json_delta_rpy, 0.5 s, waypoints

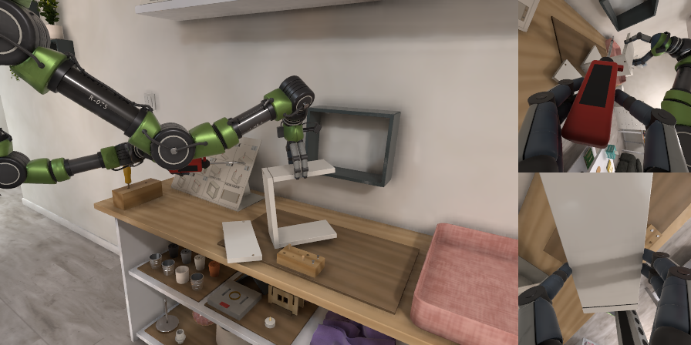R 640 -570 1031, 7 -10 -99, -73 -68 2, 93, tips 0 -54 145, 12 56 146, -12 56 147. L 514 -232 1019, 38 -87 -31, -28 -43 86, 35, tips 0 19 141, 12 -33 148, -12 -33 148. Base. Camera -199 -1004 1314, 79 53 -30, 56 -83 1

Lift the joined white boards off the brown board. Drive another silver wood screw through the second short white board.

{"right": {"position": {"x": 18.2, "y": -20.1, "z": -9.1}, "rotation": {"roll": 5.0, "pitch": 4.1, "yaw": 0.2}, "grip": 0.62, "thumb": {"thumb_x": 0.0, "thumb_y": 41.2, "thumb_z": -6.6}, "index": {"index_x": 0.0, "index_y": -35.6, "index_z": -2.5}, "middle": {"middle_x": 0.0, "middle_y": -36.6, "middle_z": -2.8}}, "left": {"position": {"x": -0.2, "y": 0.2, "z": 0.8}, "grip": 0.16, "thumb": {"thumb_x": 0.0, "thumb_y": -31.3, "thumb_z": -18.4}, "index": {"index_x": 0.0, "index_y": 34.9, "index_z": -11.5}, "middle": {"middle_x": 0.0, "middle_y": 33.8, "middle_z": -11.3}}, "base": {"forward": -0.1, "left": 0.2, "turn_left": 0.0}}
